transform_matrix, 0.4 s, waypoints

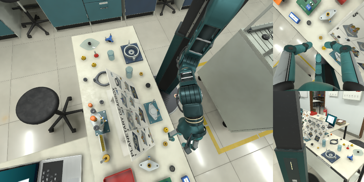R 496 113 210, 32 9 -94, -47 -85 -24, 41, tips 0 -29 152, 25 14 152, -25 14 152. Base. Camera 601 -88 787, -35 -11 -93, -44 89 6
matrix: 0.820 -0.472 0.323 0.496 -0.523 -0.847 0.091 0.113 0.231 -0.244 -0.942 0.210; gripper: 0.041; thumb: 0.000 -0.029 0.152; index: 0.025 0.014 0.152; middle: -0.025 0.014 0.152
base: 0.000 0.000 0.000

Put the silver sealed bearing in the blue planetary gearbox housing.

matrix: 0.724 -0.591 0.356 0.587 -0.665 -0.735 0.131 0.181 0.185 -0.331 -0.925 0.172; thumb: 0.000 -0.029 0.153; index: 0.025 0.015 0.152; middle: -0.025 0.015 0.152
